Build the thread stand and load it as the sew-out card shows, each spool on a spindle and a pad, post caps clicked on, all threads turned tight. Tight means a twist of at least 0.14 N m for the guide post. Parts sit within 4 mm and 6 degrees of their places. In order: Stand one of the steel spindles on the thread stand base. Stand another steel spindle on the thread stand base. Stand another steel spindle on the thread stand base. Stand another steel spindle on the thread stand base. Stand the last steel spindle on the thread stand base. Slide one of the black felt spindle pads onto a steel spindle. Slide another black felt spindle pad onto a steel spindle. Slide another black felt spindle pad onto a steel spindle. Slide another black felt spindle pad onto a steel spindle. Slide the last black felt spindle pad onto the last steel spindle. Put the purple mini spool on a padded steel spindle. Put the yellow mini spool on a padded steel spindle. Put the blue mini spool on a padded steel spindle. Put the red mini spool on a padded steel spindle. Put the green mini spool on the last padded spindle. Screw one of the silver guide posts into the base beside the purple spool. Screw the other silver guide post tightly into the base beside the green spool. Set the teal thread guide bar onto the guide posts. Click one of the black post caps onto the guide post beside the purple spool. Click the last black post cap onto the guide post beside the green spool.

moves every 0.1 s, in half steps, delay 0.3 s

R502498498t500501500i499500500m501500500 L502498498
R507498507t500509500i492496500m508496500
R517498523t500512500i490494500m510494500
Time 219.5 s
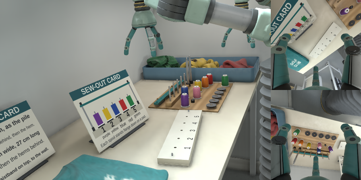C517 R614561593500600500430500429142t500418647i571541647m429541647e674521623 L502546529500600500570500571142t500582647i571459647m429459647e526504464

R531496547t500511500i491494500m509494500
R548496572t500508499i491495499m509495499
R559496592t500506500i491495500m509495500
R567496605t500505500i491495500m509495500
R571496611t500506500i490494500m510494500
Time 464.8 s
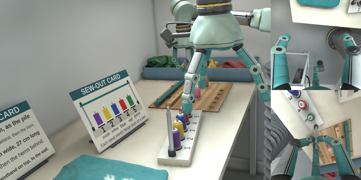C517 R541573546500600500482500598008t500489646i512507646m490506646e582526602 L531546383500600500487500599142t500582647i571459647m429459647e596504362

R504526501
R504518501
R502512500
R502508500
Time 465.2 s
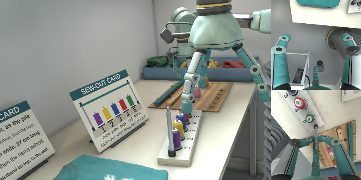C517 R541583546500600500482500598008t500489646i512507646m490506646e582531603 L531546384500600500487500599142t500582647i571459647m429459647e596504362

R502504498
R502504498
hold
hold
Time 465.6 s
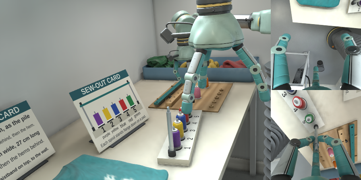C517 R541585546500600500482500598008t500489646i512507646m490506646e582532603 L531546384500600500487500599142t500582647i571459647m429459647e596504362

R502498500500516500500
R502498500500536500500
R502498500500574500500
R502498500500606500500
R502500500500628500500
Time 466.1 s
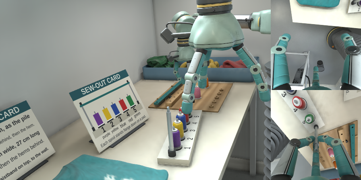C517 R541586546500600500484500599008t500488646i512507646m490506646e582533603 L531546383500600500487500599142t500582647i571459647m429459647e596504362

R502500500500638500500
R502498500500640500500
R502498500500640500500
R502498502500640500500
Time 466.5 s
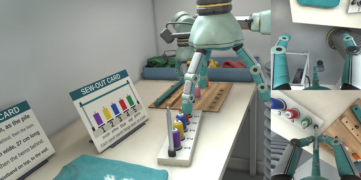C517 R541586546500600500536500593008t500488646i512506646m491506646e582535603 L531546383500600500487500599142t500582647i571459647m429459647e596504362

R504498503500640498500t501511494i485493492m513492491
R504498501500642498500
R504500501500642500500
R504500501500640500500
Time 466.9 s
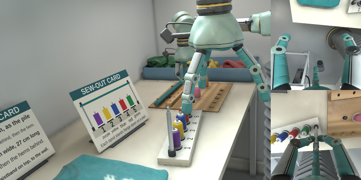C517 R541586546500600500593500537008t500488646i512506646m491506646e582538603 L531546383500600500487500599142t500582647i571459647m429459647e596504362

R504498501500640500500
R504498501500640498500
R504498501500640498500e493520491
R506498501500640498500e497510495
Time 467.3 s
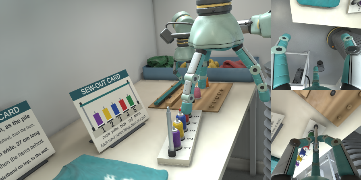C517 R541586546500600499590500456008t500488646i512506646m490506646e581543602 L531546383500600500487500599142t500582647i571459647m429459647e596504362

R506498499500640500500e496498497
R506498499500640500500
R504498499500640500500e496500497
R504498499500640500500
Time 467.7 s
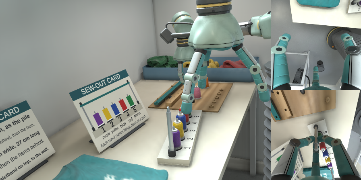C517 R541586546500600500529500404008t500488646i511507646m490506646e581546601 L531546384500600500487500599142t500582647i571459647m429459647e596504362

R504498499500634500500
R504498499500594500500
R504498499500550500500
hold
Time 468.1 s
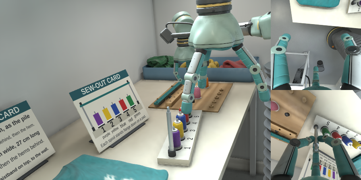C517 R541586546499600500449500414008t500488646i511507646m490506646e581546601 L531546384500600500487500599142t500582647i571459647m429459647e596504362

hold
hold
R504498499500484500500t501508496i489494494m511494494
R504498499500464498500t500503499i496498498m504498498
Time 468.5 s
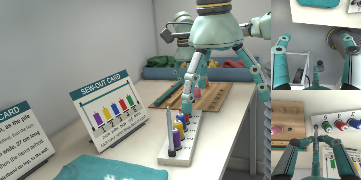C517 R541586546499600500418500442008t500488646i511507646m490506646e581548601 L531546384500600500487500599142t500582647i571459647m429459647e596504362

R502498498500428498500t500499500i501500500m499500500
R502498498500398500500t500498500i502500500m499501500
R502500498500376500500t500498500i503500500m499502500
R502498498500370500500
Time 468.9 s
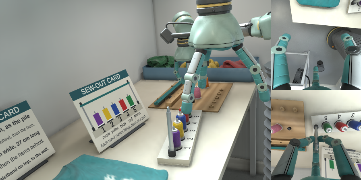C517 R541586546500600500423500437009t500488646i511508646m489506646e581548601 L531546384500600500487500599142t500582647i571459647m429459647e596504362

R502498498500368500500i501500500m501501499
R502496500498368500500
R502496500498368500500i499500500
R502496500500368500500t500500499
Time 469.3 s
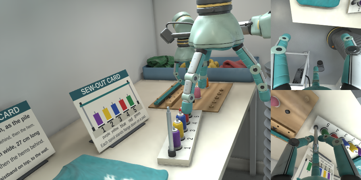C517 R541586546500600500477500403014t500486646i513508646m486507647e581544602 L531546384500600500487500599142t500582647i571459647m429459647e596504362

R502498500500368502500
R502498498500368500500
R502496498500368500500
R502496500500368500500
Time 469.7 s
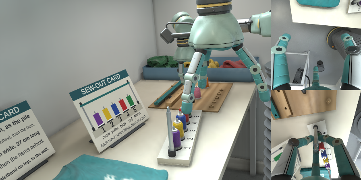C517 R541586546500600500552500414014t500485646i513508646m487508646e582539602 L531546384500600500487500599142t500582647i571459647m429459647e596504362

R502496500500368500500
R502498500500368500500
R502498498500368500500
R502498500498368500500
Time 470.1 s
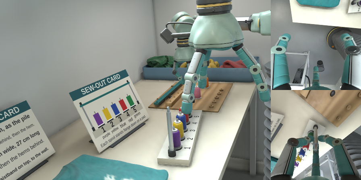C517 R541586546500600500597500476014t500485646i513508646m487508646e582535603 L531546384500600500487500599142t500582647i571459647m429459647e596504362

R504496501498368500500
R502496500500368500500
R504498501500368500500
R502498498500368500500
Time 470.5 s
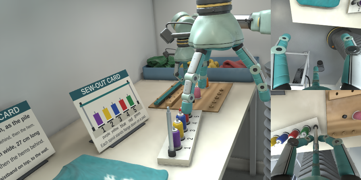C517 R541586546500600500586499551014t500485646i513508646m487508646e582532603 L531546384500600500487500599142t500582647i571459647m429459647e596504362

R502498500500368500500
R502496500500368500500
R502496500500368500500
R502496498498368500500
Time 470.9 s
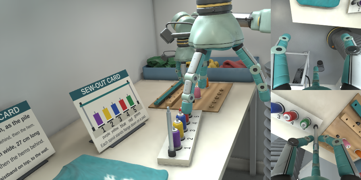C517 R541586546501600500526499597014t500485646i513508646m487508646e582529603 L531546384500600500487500599142t500582647i571459647m429459647e596504362

R502498498498368500500
R502498500500368500500
R502498500500368500500
R502496500500374500500
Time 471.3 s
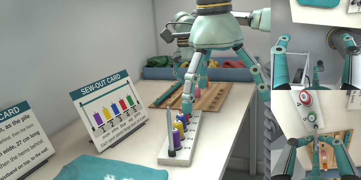C517 R541586546500600501450500587014t500485646i513508646m487508646e583526603 L531546384500600500487500599142t500582647i571459647m429459647e596504362

R502496500500410500500
R502498500500452500500
R502498498
hold
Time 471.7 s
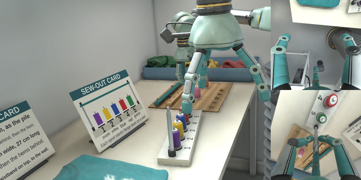C517 R541586546500600500404500527014t500485646i513508646m487508646e583524603 L531546384500600500487500599142t500582647i571459647m429459647e596504362

hold
R502498500500504500500t500502501i498498500m502498500
R502496500500510500500t500503501i497497500m503498500
R502496500500520500500t500503501m499500501
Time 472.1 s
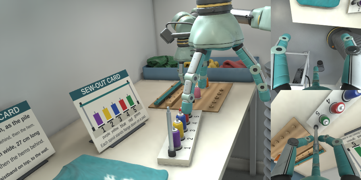C517 R541586546500600500400500506014t500485646i513508646m487508646e583523603 L531546384500600500487500599142t500582647i571459647m429459647e596504362

R504498501500534500500t500501500i499499500m501500500
R504498501500566500500t500504497i494496496m507496496
R502498500500602500500t500508495i489494493m512493493
R502498500500626500500m510493494
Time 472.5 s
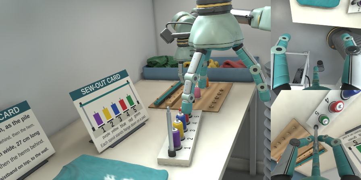C517 R541586546500600500401500514012t500487647i512507647m487507647e583523603 L531546384500600500487500599142t500582647i571459647m429459647e596504362

R502498498500638500500i489496495
R502496498500640502500i487496494m509492494
R504496501500640500500t500509496i486496493m511491493
R502496500500640500500t500510495i484495491m512490492
